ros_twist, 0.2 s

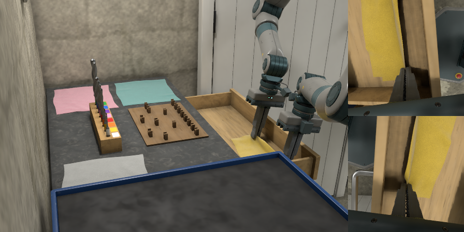R 307 -159 719, 20 5 -98, 95 25 20, 3. L 255 40 718, 20 5 -98, -95 -24 -21, 2. Camera 656 1120 1378, -4 -91 -41, -100 4 -1

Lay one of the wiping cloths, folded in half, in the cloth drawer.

right_twist: {linear: {x: 0.000, y: 0.000, z: 0.000}, angular: {x: 0.01, y: 0.01, z: 0.00}}
right_gripper: {position: 0.026}
left_twist: {linear: {x: 0.001, y: -0.001, z: 0.001}, angular: {x: -0.01, y: 0.00, z: 0.00}}
left_gripper: {position: 0.026}
